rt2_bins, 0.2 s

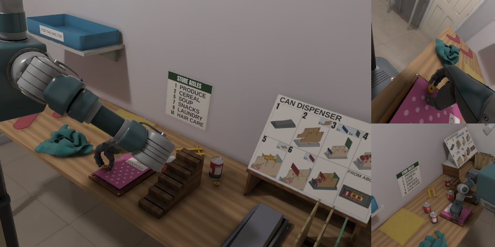R 326 -3 49, 0 0 -100, -25 97 0, 31, tips 15 24 124, 24 69 125, 6 70 125, -9 40 66, -21 39 59. Base. Camera -227 -974 861, 63 62 -47, 73 -68 10

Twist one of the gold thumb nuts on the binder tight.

0 128 128 128 129 128 207 173 128 128 128 128 128 128 128 128 128 128 128 128 128 128 128 128 128 128
